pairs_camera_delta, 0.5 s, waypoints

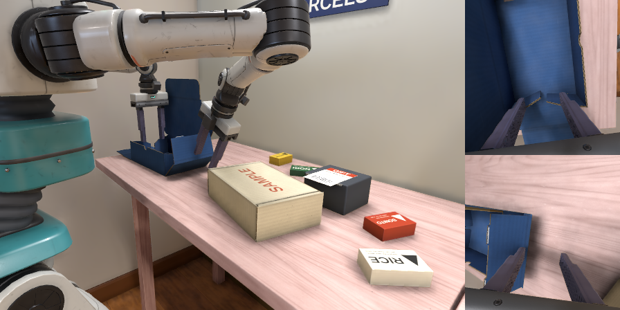R -83 11 876, -32 76 56, 60 63 -50, 67. L -303 -68 1093, 0 96 28, -73 19 -66, 65. Base. Camera 1110, 1 -96 -27

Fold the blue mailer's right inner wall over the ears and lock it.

R: position x=-2 y=-8 z=+2 rotation rx=+0.8 ry=-0.2 rz=+0.7 | L: position x=-4 y=+14 z=+5 rotation rx=-0.9 ry=-0.5 rz=+0.7 grip=+1 | base forward=+0 left=+0 turn_left=+0.0
